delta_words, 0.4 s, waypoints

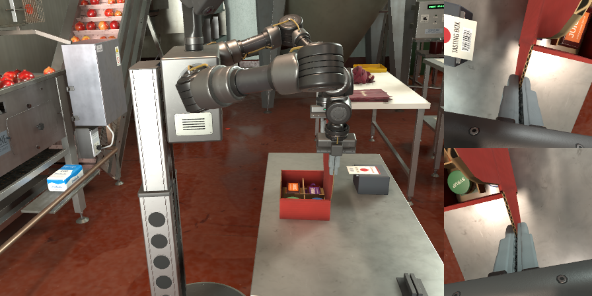R 322 504 1161, 2 99 17, 99 0 -15, 2. L 372 505 1488, -2 99 -16, -99 0 15, 2. Base. Camera 705, -1 34 94, 100 4 0

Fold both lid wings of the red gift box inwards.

R left 19 away 7 cw 22 close 1 L left 20 near 1 ccw 22 close 2 B500500500
